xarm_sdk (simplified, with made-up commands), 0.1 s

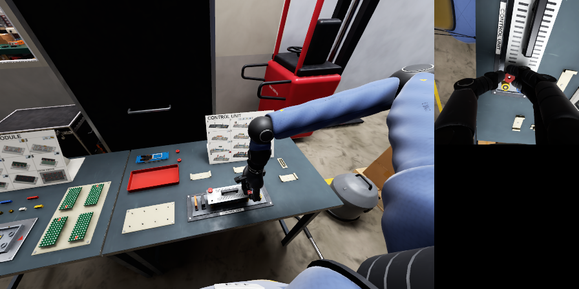R 487 -247 102, 0 -1 -100, 100 8 0, 6, tips 0 -14 175, 15 8 175, -15 21 179. Base. Head -12 43. Camera 136 -23 777, 72 -14 -68, -20 -98 0
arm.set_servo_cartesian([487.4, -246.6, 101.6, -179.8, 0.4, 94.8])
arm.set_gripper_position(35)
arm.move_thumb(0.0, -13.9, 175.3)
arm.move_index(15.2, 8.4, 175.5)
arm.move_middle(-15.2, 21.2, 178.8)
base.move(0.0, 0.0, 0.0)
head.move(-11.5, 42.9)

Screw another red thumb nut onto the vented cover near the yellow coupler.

arm.set_servo_cartesian([487.8, -246.6, 101.1, -179.9, 0.4, 94.6])
arm.set_gripper_position(0)
arm.move_thumb(0.0, 5.3, 166.3)
arm.move_index(15.2, 9.4, 175.9)
arm.move_middle(-15.2, -4.6, 167.9)
base.move(0.0, -0.1, 0.0)
head.move(-11.7, 43.0)
